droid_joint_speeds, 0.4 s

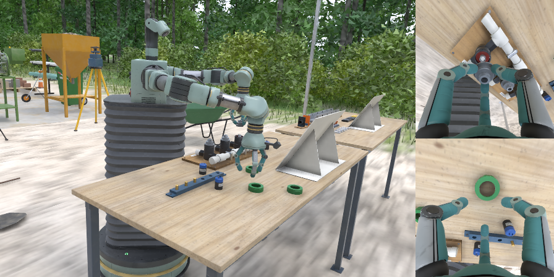R joints 91 76 -102 73 -115 95 -57, 434 -608 74, -1 1 -100, -90 -43 1, 69, tips 0 -43 147, 37 21 146, -37 21 146. L joints 90 -5 -84 72 -132 118 -20, 496 -112 165, 0 0 -100, 54 -84 0, 32, tips 0 22 146, 20 -12 146, -23 -13 146. Torso joints 348. Base. Camera 101 -1774 484, 13 96 -24, 99 -12 6

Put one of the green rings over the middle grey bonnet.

[-0.04, -0.13, -0.14, -0.27, 0.21, -0.19, -1.14, 0.51, 0.000, 0.000, 0.000, 0.000, 0.000, 0.000, 0.000, 0.000, 0.000, 0.01, 0.00, 0.00, 0.00, 0.00, 0.01, 0.00, 0.88, 0.000, 0.000, 0.000, 0.000, 0.000, 0.000, 0.000, 0.000, 0.000, -0.004, 0.000, 0.000, 0.000]
